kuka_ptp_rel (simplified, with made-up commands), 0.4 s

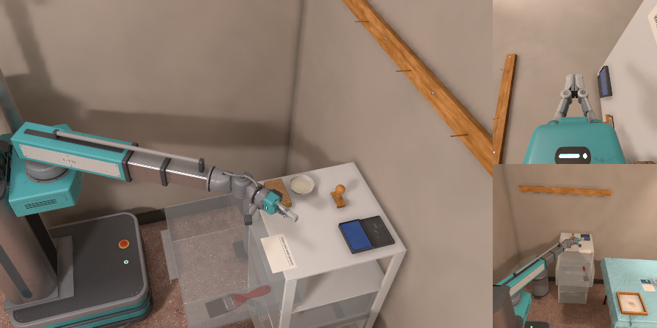R joints 31 102 119 -89 -25 0, 766 -517 332, 57 -82 -1, 1 1 -100, 0. Torso joints 499. Camera 393 -1296 1455, 19 66 -73, 96 -27 1

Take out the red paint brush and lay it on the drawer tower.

PTP_REL {A1 -6.60, A2 -6.0, A3 -6.3, A4 6.97, A5 -30.70, A6 -2.35}
GRIP(0.5)
